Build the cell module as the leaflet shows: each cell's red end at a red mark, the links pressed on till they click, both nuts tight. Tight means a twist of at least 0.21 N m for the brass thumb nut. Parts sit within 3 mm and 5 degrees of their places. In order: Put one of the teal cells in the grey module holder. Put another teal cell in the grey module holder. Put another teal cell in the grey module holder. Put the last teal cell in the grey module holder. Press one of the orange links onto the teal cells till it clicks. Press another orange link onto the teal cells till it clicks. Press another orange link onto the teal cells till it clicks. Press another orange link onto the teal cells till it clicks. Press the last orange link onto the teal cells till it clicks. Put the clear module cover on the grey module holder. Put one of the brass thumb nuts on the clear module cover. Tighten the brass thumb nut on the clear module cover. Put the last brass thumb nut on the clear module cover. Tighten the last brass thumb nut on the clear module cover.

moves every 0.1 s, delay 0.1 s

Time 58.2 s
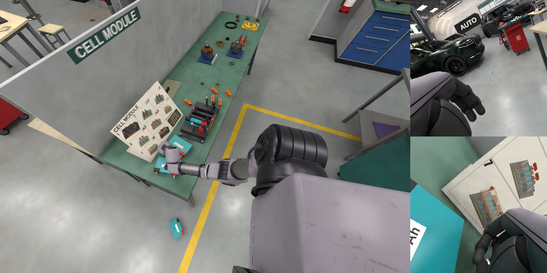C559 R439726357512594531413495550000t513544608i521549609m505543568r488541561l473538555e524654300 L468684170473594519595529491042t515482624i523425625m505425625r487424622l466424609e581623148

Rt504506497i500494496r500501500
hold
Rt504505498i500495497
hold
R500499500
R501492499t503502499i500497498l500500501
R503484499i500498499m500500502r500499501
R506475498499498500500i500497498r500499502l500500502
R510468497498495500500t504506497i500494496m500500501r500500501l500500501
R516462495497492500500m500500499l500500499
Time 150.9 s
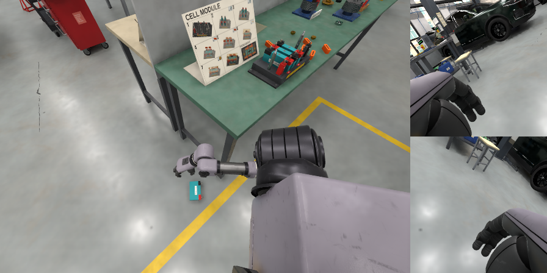C559 R473703314500600495400500495047t515516625i523578626m505578625r489540566l473537560e575646300 L468686170473594519595529491042t515482624i523425625m505425625r487424622l466424609e581622149

R500510500e501514502 L500510500e501513498
R500507500e500508501 L500507500e500508499
L500504500
R500502500
hold
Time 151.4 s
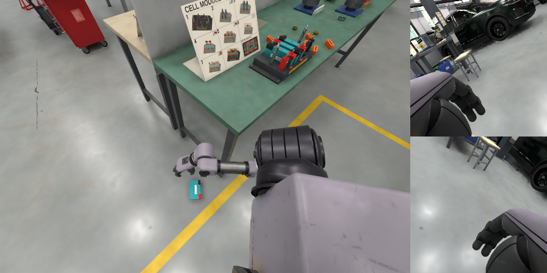C559 R473701314500600495400500495047t515516625i523578626m505578625r489540566l473537560e576647301 L468684170473594519595529491042t515482624i523425625m505425625r487424622l466424609e581623148

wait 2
R500502500 L500502500
R500506500e500506500 L500506500e500506500
R500511500e500512500 L500512500e500512499
R500517500e500518501 L500517500e500518499
R500521500e500521500 L500521500e500520500
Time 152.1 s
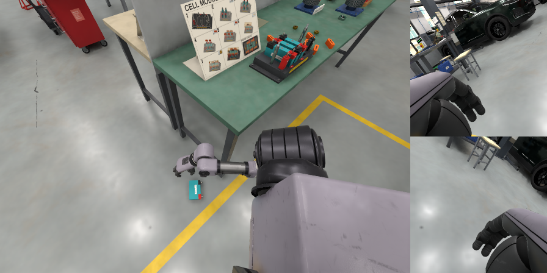C559 R473702314500600495400500495047t515516625i523578626m505578625r489540566l473537560e575647300 L468684170473594519595529491042t515482624i523425625m505425625r487424622l466424609e581623148

R500525500e500522498 L500525500e500522501
R500526500e499522498 L500527500e499523502
R500524500e500521499 L500523500e500522501
R500522500e500521500 L500521500e500521500
R500521500e500521500 L500521500e500521500
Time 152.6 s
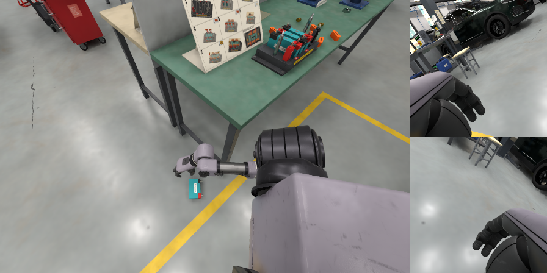C559 R473703314500600495400500495047t515516625i523578626m505578625r489540566l473537560e575647300 L468686170473594519595529491042t515482624i523425625m505425625r487424622l466424609e581624149

R500522500e500521500 L500522500e500521500
R500520500e500521500 L500520500e500521500
R500521500e500521500 L500521500e500521500
R500520500e500521500 L500520500e500521500
R500521500e500521500 L500521500e500521500
